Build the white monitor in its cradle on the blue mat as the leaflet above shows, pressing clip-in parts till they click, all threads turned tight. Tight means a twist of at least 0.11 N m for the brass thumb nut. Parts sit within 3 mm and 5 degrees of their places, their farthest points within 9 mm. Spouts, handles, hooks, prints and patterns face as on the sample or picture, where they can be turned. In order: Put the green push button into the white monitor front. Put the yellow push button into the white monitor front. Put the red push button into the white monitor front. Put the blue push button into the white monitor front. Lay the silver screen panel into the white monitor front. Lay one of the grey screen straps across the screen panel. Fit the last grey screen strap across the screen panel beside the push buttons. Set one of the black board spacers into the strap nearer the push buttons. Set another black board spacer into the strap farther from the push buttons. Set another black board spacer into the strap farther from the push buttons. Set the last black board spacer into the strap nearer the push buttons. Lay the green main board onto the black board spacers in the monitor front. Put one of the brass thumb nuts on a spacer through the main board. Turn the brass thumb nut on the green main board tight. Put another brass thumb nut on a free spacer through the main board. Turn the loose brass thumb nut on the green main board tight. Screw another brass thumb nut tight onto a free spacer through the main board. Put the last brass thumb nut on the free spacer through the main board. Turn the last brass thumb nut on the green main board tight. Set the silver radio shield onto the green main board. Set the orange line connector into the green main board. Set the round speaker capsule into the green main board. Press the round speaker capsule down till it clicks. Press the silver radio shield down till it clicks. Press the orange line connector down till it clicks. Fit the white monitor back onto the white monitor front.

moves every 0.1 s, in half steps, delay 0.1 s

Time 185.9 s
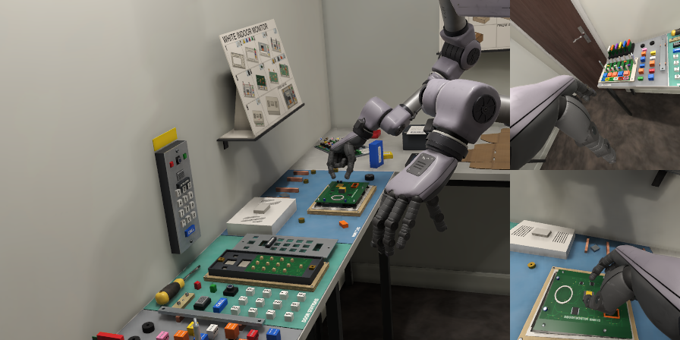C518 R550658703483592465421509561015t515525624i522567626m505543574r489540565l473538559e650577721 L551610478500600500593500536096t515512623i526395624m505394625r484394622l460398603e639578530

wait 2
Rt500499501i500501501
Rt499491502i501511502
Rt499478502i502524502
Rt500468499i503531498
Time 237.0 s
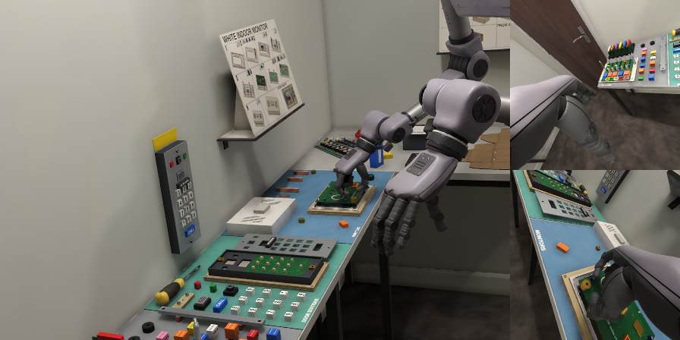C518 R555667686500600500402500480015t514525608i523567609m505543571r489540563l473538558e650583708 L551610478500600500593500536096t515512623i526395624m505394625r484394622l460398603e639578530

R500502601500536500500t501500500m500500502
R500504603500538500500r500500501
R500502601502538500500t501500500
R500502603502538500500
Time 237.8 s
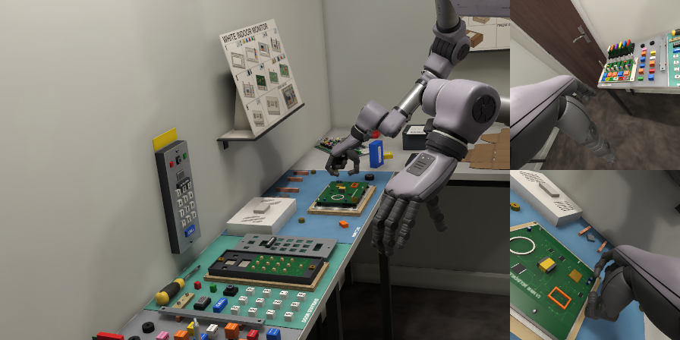C518 R555667730500600499406501533015t515525608i523567609m505543574r489540566l473538559e643572732 L551610478500600500593500536096t515512623i526395624m505394625r484394622l460398603e639578530

R502502600502538500500
R500502603500538500500
R500502603500540500500
R500502603502538500500
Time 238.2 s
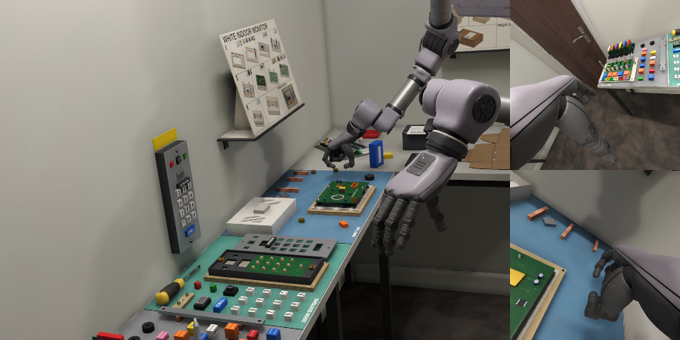C518 R554668752500600499419500558015t515525608i523567609m505543574r489540566l473538559e637568738 L551610478500600500593500536096t515512623i526395624m505394625r484394622l460398603e639578530

R499504597502534500500
R501504593500532500500
R501512576500528500500
R500526550502520500500
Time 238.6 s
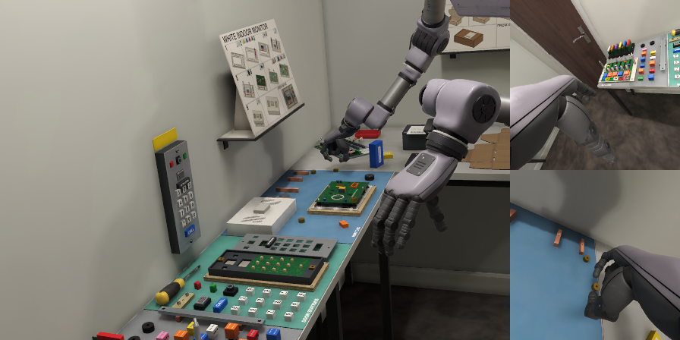C518 R554669773500600499436500577015t515525608i523567609m505543574r489540566l473538559e630568740 L551610478500600500593500536096t515512623i526395624m505394625r484394622l460398603e639578530

R499536522502512500500
R501538506
R500528500
R500514500
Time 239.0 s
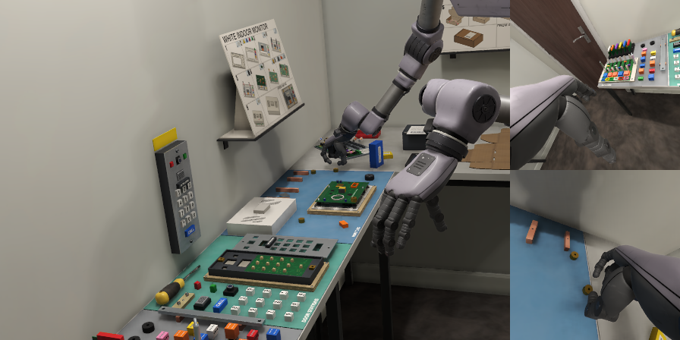C518 R554676777500600500442500582015t515525608i523567609m505543574r489540566l473538559e624574733 L551610478500600500593500536096t515512623i526395624m505394625r484394622l460398603e639578531

R500504500500502500500
hold
hold
hold
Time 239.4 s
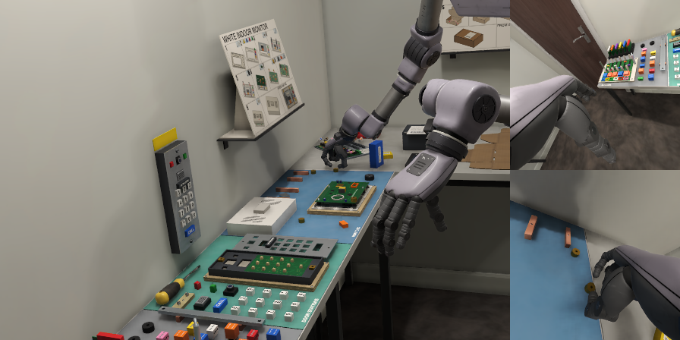C518 R554677777500600500443500582015t515525608i523567609m505543574r489540566l473538559e624574733 L551610478500600500593500536096t515512623i526395624m505394625r484394622l460398603e639578530

hold
R500508500
R500516500
R498520498
R500516498
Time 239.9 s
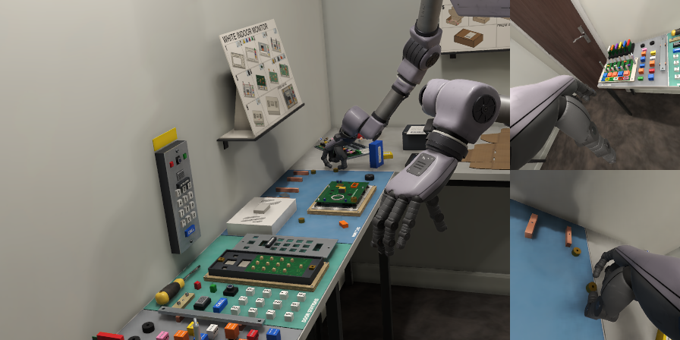C518 R554679777500600500443500582015t515525608i523567609m505543574r489540566l473538559e621576730 L551610478500600500593500536096t515512623i526395624m505394625r484394622l460398603e639578530

R500510500
hold
R500500500
hold
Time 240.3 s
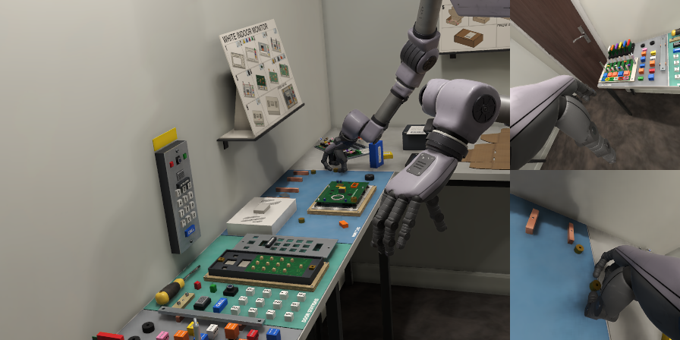C518 R554681777500600500443500582014t515526608i523567609m505543574r489540566l473538559e620577729 L551610478500600500593500536096t515512623i526395624m505394625r484394622l460398603e639578530

Rt500501500i500499500
Rt500505500i500495500
hold
Ri500495500
Ri500495500
Rt500501500i500495500
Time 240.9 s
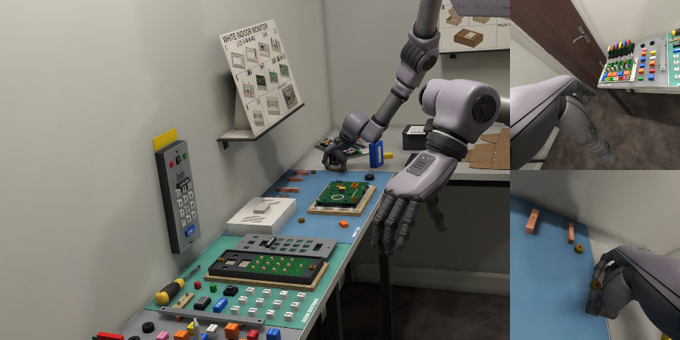C518 R554681777500600500443500582007t515530608i522561609m505543574r489540566l473538559e620577729 L551610478500600500593500536096t515512623i526395624m505394625r484394622l460398603e639578530

Rt500502500i500495500
Rt500499500i500499500
Rt501502499i500498499r500500499
Rt501506498i500495497m500500497r500500497l500500498
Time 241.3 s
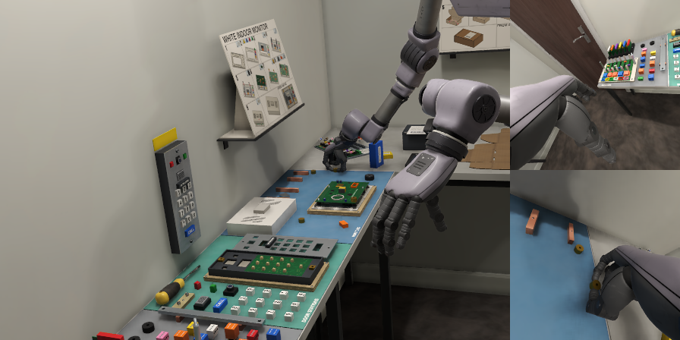C518 R554681777500600500443500582006t515530608i522558610m505543574r489540566l473538559e620577729 L551610478500600500593500536096t515512623i526395624m505394625r484394622l460398603e639578530

R500498500t501508497i500493496
R500486500m500500497r500500497l500500497
R500472496t501508497i499492496m500500497r500500497
R495466474500504500500m500500497l500500498
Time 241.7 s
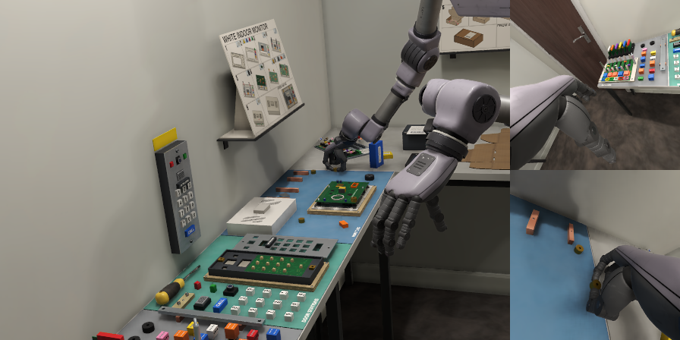C518 R554679777499600500443500582004t515532608i522558609m505543570r489540562l473538557e623575732 L551610478500600500593500536096t515512623i526395624m505394625r484394622l460398603e639578530

R490468447500506500500m500500497r500500497l500500498
R483474422500508498500m500500497l500500498
R479480410500508498500m500500497r500501497l500501498
R478484404500510500500
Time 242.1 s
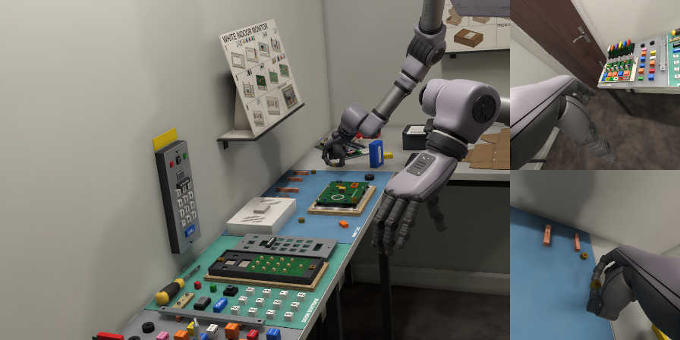C518 R552672765500600500447500585004t515532608i522558610m505543566r489540559l473538554e629574732 L551610478500600500593500536096t515512623i526395624m505394625r484394622l460398603e639578530

R478484402500510500500m500501498r500501498l500501498
R478484404498510500500
R476482404498510500500
R478482400500510500500m500501498r500501499l500501499
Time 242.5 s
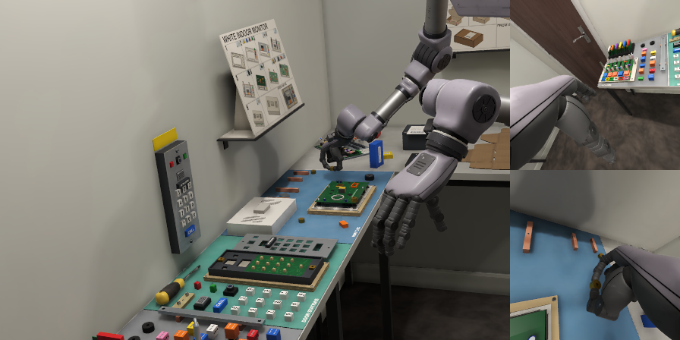C518 R547669744500600500453500588004t515532608i522558610m505544564r488541557l473539552e630580723 L551610478500600500593500536096t515512623i526395624m505394625r484394622l460398603e639578531

R478484404500510500500
R479486410500508498500
R480488420500508498500
R487502441500506500500
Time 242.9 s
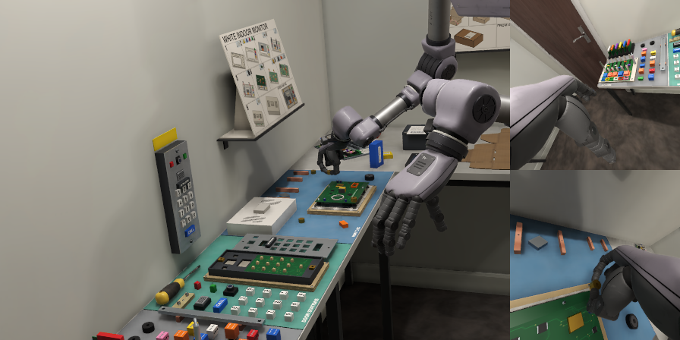C518 R543665724500600500460500591004t515532608i522558610m505545562r488542556l472540551e629587709 L551610478500600500593500536096t515512623i526395624m505394625r484394622l460398603e639578531

R493518461500504500500
R498526482
R497526494
R500516500498500500500
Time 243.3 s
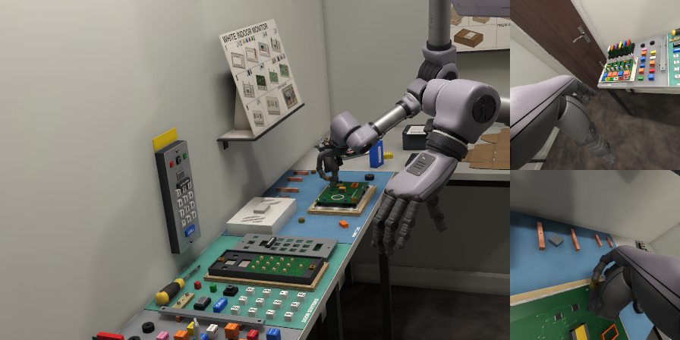C518 R542669717500600500462500593004t515532608i522558610m505545562r488542556l472540551e626590702 L551610478500600500593500536096t515512623i526395624m505394625r484394622l460398603e639578531

R500508502
R500502502
hold
hold
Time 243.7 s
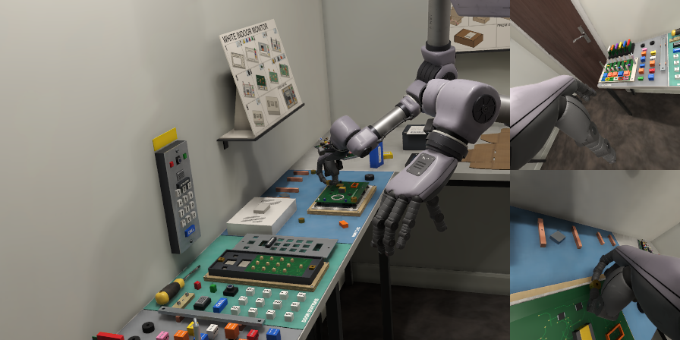C518 R542670717500600500462500593004t515532608i522558610m505545562r488542556l472540551e626590702 L551610478500600500593500536096t515512623i526395624m505394625r484394622l460398603e639578530

hold
R498502500
R496506500
R498508500
R500508500
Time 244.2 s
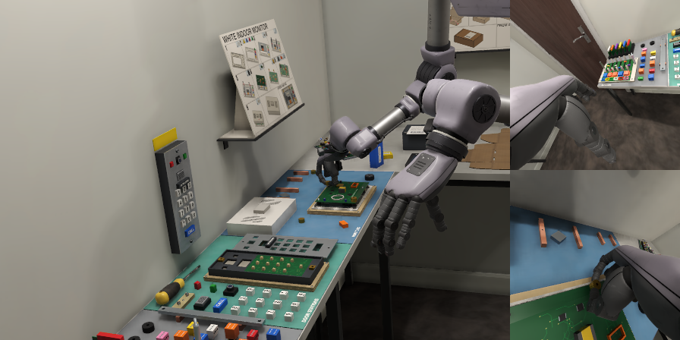C518 R541672717500600500462500593004t515532608i522558610m505545562r488542556l472540551e625590702 L551610478500600500593500536096t515512623i526395624m505394625r484394622l460398603e639578530

R500506500
Ri499491495r500501500
R500502500
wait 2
R500502500500516500500
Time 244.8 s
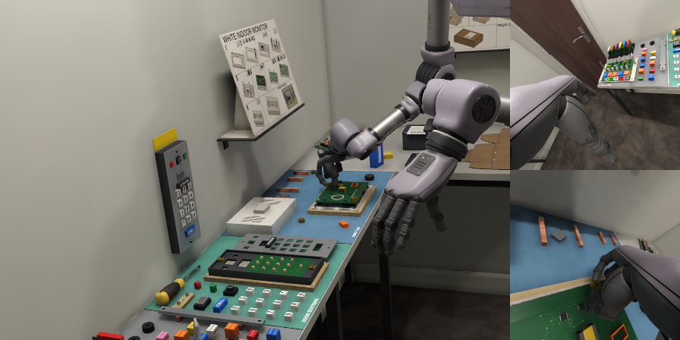C518 R541672717500600500462500593005t515531608i522557609m505545562r488543556l472540551e625590701 L551610478500600500593500536096t515512623i526395624m505394625r484394622l460398603e639578530

R500502500500534500500
R502500498500554500500
R502500498500568500500
R502502498500576498500
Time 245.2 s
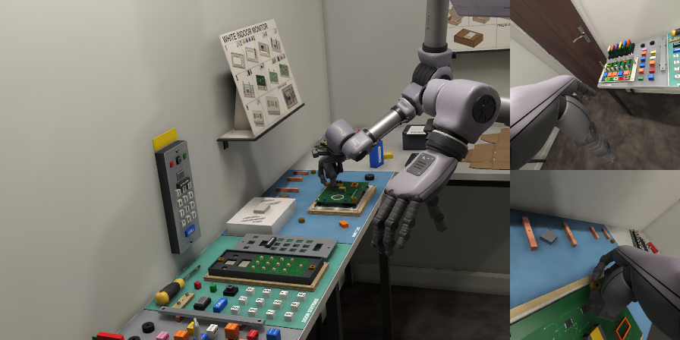C518 R541672717499600500491500600005t515531608i522557609m505545562r488543556l472540551e617591697 L551610478500600500593500536096t515512623i526395624m505394625r484394622l460398603e639578531

R502502500500576498500
R500500500500576498500
R502500498500572498500
R500500498500564498500
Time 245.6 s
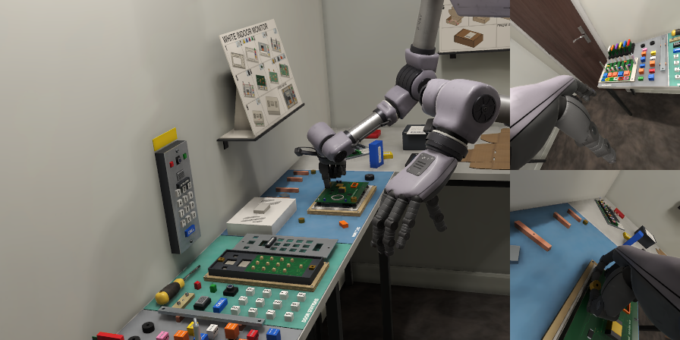C518 R542672717499600500545500589005t515531608i522557609m505545562r488543556l472540551e603590693 L551610478500600500593500536096t515512623i526395624m505394625r484394622l460398603e639578531

R500500500500550498500
R500500500500528500500
hold
hold
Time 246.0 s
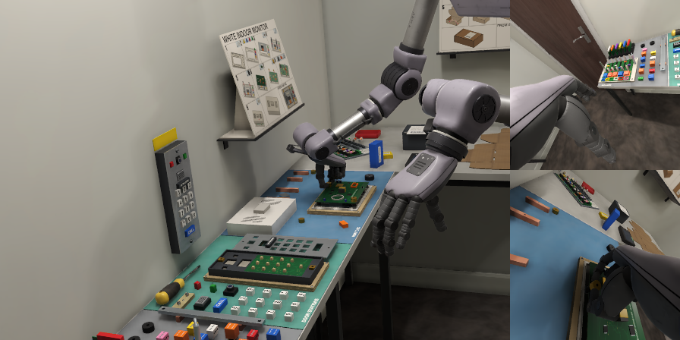C518 R542672716500600501569500572005t515531608i522557609m505545562r488543556l472540551e597589693 L551610478500600500593500536096t515512623i526395624m505394625r484394622l460398603e639578530

R500500500498500500500
hold
hold
Rt502507498i500494497
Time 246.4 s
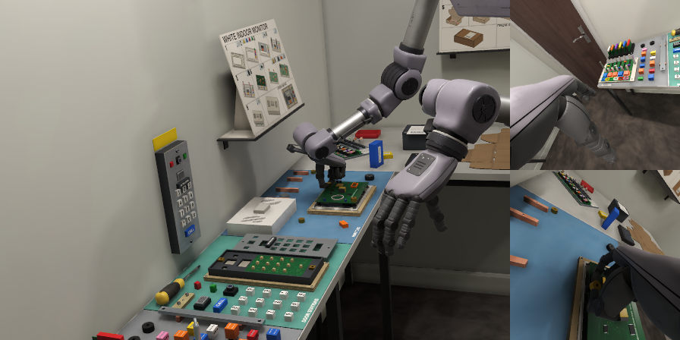C518 R542672716500600500569500572006t515530608i522558609m505545562r488543556l472540551e597589693 L551610478500600500593500536096t515512623i526395624m505394625r484394622l460398603e639578530

Rt501502499i500498499
Rt500499500i500501500
hold
Rt500499500i500501500
Rt500499500i500501500
Rt500497500i500503500
Ri500502500
Rt500499500i500503500m500499502r500499502l500499501
Rt500502500m500499506r500499505l500499504
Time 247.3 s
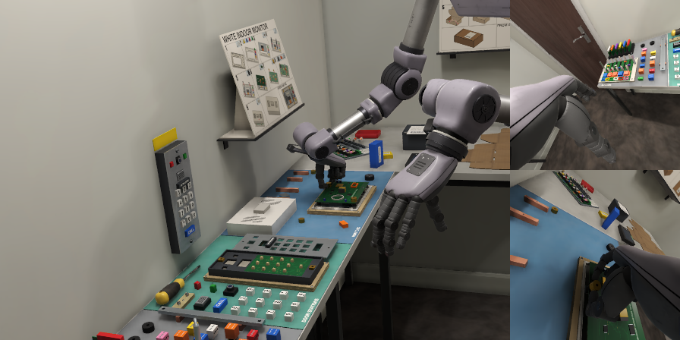C518 R542672716500600500569500572011t515527608i522561609m505545563r488543556l472539551e597589693 L551610478500600500593500536096t515512623i526395624m505394625r484394622l460398603e639578530

Rt501503500i500502500r500497506l500499504
Rm500500506r500498506l500499505
R500498500m500500506r500499505l500499504
hold
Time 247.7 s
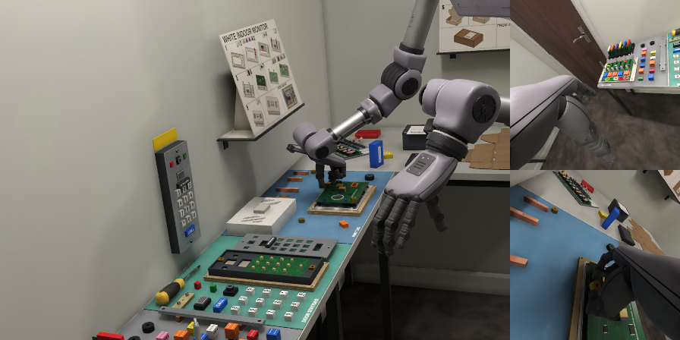C518 R542672716500600500569501572009t515529608i522563610m505544571r489540564l473538557e597589693 L551610478500600500593500536096t515512623i526395624m505394625r484394622l460398603e639578530

R500500502500492500500
R500500500500466500500
R500500500500444500500t500501500
R500502500500456500500
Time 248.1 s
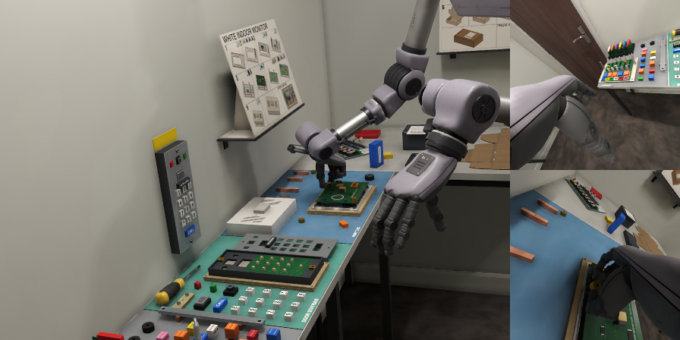C518 R542672716500600500551500586009t515530608i522563610m505544573r489540565l473538558e603590693 L551610478500600500593500536096t515512623i526395624m505394625r484394622l460398603e639578530

R493500505
R484500516
R482500520
R483500494
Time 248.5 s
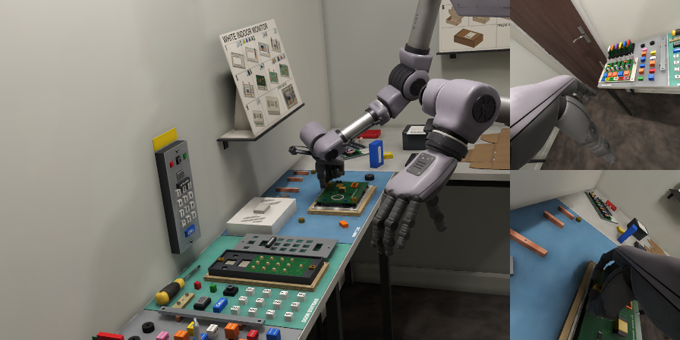C518 R539672719500600500545500589009t515530609i522563610m505544573r489540565l473538558e602590694 L551610478500600500593500536096t515512623i526395624m505394625r484394622l460398603e639578530

R488500463500500500500
R506502465m500500501l500500501
R525500489
R536500496r500500501
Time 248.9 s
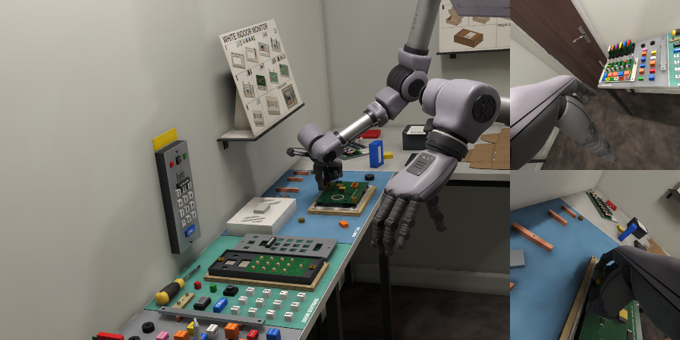C518 R539672714499600500545501589008t515530608i522562609m505544574r489540565l473538559e603590691 L551610478500600500593500536096t515512623i526395624m505394625r484394622l460398603e639578530

R541502489
R537506504
R514502533
R490498535
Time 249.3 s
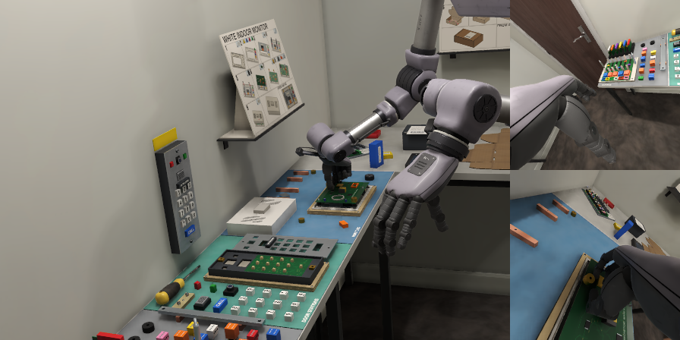C518 R545672716500600500545500589008t515530608i522563610m505544574r489540566l473538559e608591694 L551610477500600500593500536096t515512623i526395624m505394625r484394622l460398603e639578530

R475500511
R465498508
R464498516t503502500
R473498495t503503499
